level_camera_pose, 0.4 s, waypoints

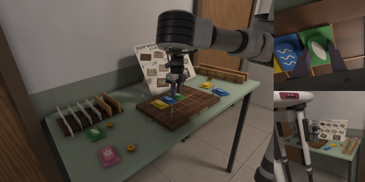R 179 405 779, 0 100 1, 80 -1 60, 33. Base. Camera 445, -3 44 90, 100 7 0
R545601445500600501580499560033 B500500500

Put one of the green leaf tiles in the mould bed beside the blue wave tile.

R545601445500600501580499560044
